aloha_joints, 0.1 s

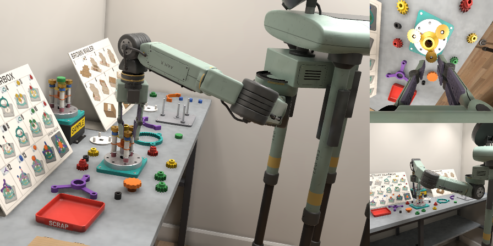R joints -59 105 74 106 71 101 44, 682 30 130, 0 0 -100, -100 7 0, 28. Torso joints 578. Base. Camera 951 1309 600, -30 -90 -31, -95 29 10
[-1.033, 1.835, 1.297, 1.843, 1.237, 1.756, 0.762, 0.24, 0.578, 0.000, 0.000, 0.000]

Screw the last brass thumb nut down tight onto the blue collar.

[-1.005, 1.844, 1.297, 1.864, 1.227, 1.747, 0.713, 0.24, 0.578, 0.000, 0.000, 0.000]
